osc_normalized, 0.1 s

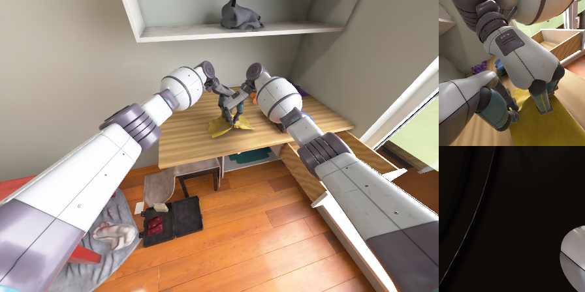R 868 -64 875, -1 3 -100, -27 96 3, 0, tips 20 41 153, 28 58 153, 5 58 153. L 959 -52 876, -3 -4 -100, -25 97 -4, 0, tips 23 -40 152, 31 -59 154, 7 -57 152. Base. Head 0 46. Camera 229 0 1350, 69 0 -72, 0 -100 0

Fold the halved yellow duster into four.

[-0.015, -0.003, 0.060, 0.000, 0.000, 0.000, 1.00, 0.000, 0.000, 0.000, 0.000, 0.000, 0.000, -0.001, -0.007, 0.003, -0.014, -0.005, 0.061, 0.002, -0.004, 0.001, 1.00, 0.000, 0.000, 0.000, 0.000, 0.000, 0.000, 0.000, 0.000, 0.000, 0.000, 0.000, 0.000, 0.000, 0.000]
